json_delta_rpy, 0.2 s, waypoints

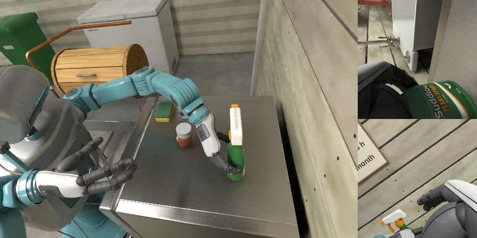R 531 -87 282, 49 85 -18, 87 -49 8, 96, tips 15 -12 123, 21 106 124, 4 106 125. L 776 42 105, 72 8 -69, -8 100 2, 73, tips 16 -4 125, 21 -92 126, 5 -92 125. Camera 764 -279 599, -25 66 -71, 97 19 -16

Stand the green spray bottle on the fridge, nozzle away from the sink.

{"right": {"position": {"x": -0.6, "y": 0.0, "z": 0.3}}, "left": {"position": {"x": -0.9, "y": -0.3, "z": 1.0}, "rotation": {"roll": -0.1, "pitch": 0.0, "yaw": 0.0}, "grip": 0.60, "thumb": {"thumb_x": -1.2, "thumb_y": -28.9, "thumb_z": -3.0}, "index": {"index_x": -1.4, "index_y": 18.8, "index_z": -0.1}, "middle": {"middle_x": -0.5, "middle_y": 10.6, "middle_z": -1.0}}}
